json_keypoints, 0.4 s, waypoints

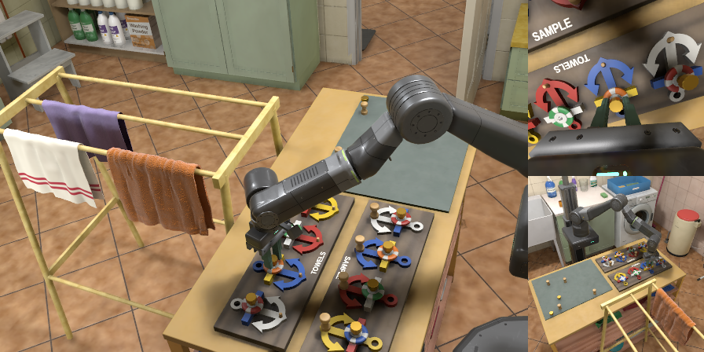R 685 309 65, 0 0 -100, 24 97 0, 24. Base. Camera 199 1127 1109, 39 -67 -64, -90 -41 -12
{"arm": {"points": [684.8, 308.4, 185.5, 679.7, 287.1, 65.4, 690.3, 330.0, 65.5]}, "base": [0.0, 0.0, 0.000]}

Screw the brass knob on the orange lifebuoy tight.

{"arm": {"points": [685.3, 308.1, 185.3, 673.4, 295.1, 65.3, 696.7, 321.2, 65.3]}, "base": [-0.1, 0.1, 0.000]}
